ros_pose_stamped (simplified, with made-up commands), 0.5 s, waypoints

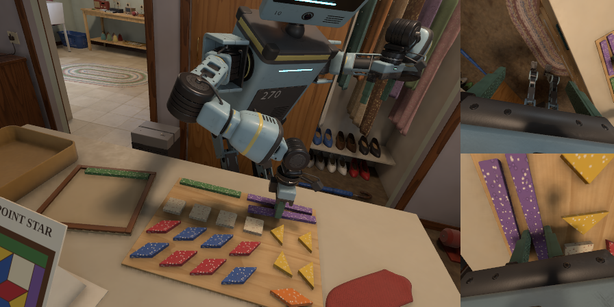R 469 -256 808, 0 0 -100, 77 -63 0, 26. L 406 149 1112, 0 0 -100, 0 -100 0, 110. Base. Camera 859 -741 1362, -69 49 -53, 52 85 11
right_pose: {position: {x: 0.4687, y: -0.2562, z: 0.8079}, orientation: {x: 0.904, y: 0.428, z: 0.001, w: 0.000}}
right_gripper: {position: 0.0261}
left_pose: {position: {x: 0.4063, y: 0.1488, z: 1.1117}, orientation: {x: 1.000, y: 0.000, z: 0.001, w: 0.001}}
left_gripper: {position: 0.1100}
base: {forward: 0.0000, left: 0.0000, turn_left: 0.000}

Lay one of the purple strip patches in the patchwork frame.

right_pose: {position: {x: 0.4686, y: -0.2560, z: 0.8089}, orientation: {x: 0.903, y: 0.429, z: 0.001, w: 0.000}}
right_gripper: {position: 0.0201}
